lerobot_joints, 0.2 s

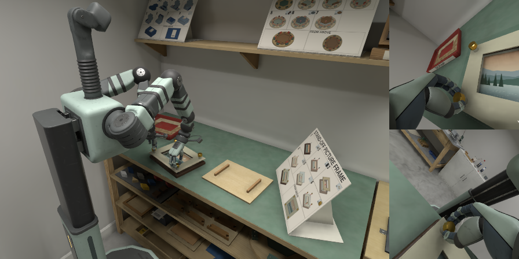R joints 119 -17 5 96 -18 -56 -158, 364 -102 927, 0 0 -100, -99 -11 0, 19, tips 13 24 104, 21 55 105, 6 56 105, -8 34 49. L joints 112 -14 45 121 73 5 90, 374 111 930, 1 0 -100, -61 -79 -1, 18, tips 13 -25 104, 20 -55 105, 5 -57 105, -8 -34 48. Torso joints 826. Base. Camera -276 -909 1617, 62 65 -43, 72 -69 -1
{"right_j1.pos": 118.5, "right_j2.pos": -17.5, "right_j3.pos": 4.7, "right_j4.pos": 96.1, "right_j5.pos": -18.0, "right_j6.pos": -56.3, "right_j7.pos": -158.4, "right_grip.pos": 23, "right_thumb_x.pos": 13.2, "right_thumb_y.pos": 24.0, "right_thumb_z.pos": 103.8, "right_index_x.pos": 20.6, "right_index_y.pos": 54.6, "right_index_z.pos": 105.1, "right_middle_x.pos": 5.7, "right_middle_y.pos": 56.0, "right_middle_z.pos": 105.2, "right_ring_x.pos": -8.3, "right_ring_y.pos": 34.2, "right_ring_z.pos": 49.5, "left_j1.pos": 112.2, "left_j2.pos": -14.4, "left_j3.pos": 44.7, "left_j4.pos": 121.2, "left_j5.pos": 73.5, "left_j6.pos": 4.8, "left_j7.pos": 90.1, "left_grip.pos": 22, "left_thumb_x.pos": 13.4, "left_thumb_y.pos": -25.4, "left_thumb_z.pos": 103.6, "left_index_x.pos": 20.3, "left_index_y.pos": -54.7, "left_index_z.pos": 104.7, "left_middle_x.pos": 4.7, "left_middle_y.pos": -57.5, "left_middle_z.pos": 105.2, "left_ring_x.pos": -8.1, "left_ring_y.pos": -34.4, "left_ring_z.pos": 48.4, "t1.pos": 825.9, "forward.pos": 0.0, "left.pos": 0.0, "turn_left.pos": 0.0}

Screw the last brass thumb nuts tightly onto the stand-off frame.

{"right_j1.pos": 117.5, "right_j2.pos": -8.0, "right_j3.pos": 8.0, "right_j4.pos": 97.9, "right_j5.pos": -17.2, "right_j6.pos": -52.4, "right_j7.pos": -146.2, "right_grip.pos": 5, "right_thumb_x.pos": 14.2, "right_thumb_y.pos": 39.9, "right_thumb_z.pos": 98.7, "right_index_x.pos": 19.2, "right_index_y.pos": 47.1, "right_index_z.pos": 103.0, "right_middle_x.pos": 5.3, "right_middle_y.pos": 47.0, "right_middle_z.pos": 102.1, "right_ring_x.pos": -8.3, "right_ring_y.pos": 34.9, "right_ring_z.pos": 48.4, "left_j1.pos": 113.6, "left_j2.pos": -14.2, "left_j3.pos": 41.8, "left_j4.pos": 128.0, "left_j5.pos": 70.5, "left_j6.pos": 18.2, "left_j7.pos": 81.0, "left_grip.pos": 4, "left_thumb_x.pos": 13.6, "left_thumb_y.pos": -40.2, "left_thumb_z.pos": 98.6, "left_index_x.pos": 19.0, "left_index_y.pos": -47.1, "left_index_z.pos": 102.7, "left_middle_x.pos": 4.5, "left_middle_y.pos": -46.8, "left_middle_z.pos": 101.3, "left_ring_x.pos": -8.1, "left_ring_y.pos": -35.1, "left_ring_z.pos": 47.7, "t1.pos": 825.7, "forward.pos": 0.0, "left.pos": 0.1, "turn_left.pos": 0.0}
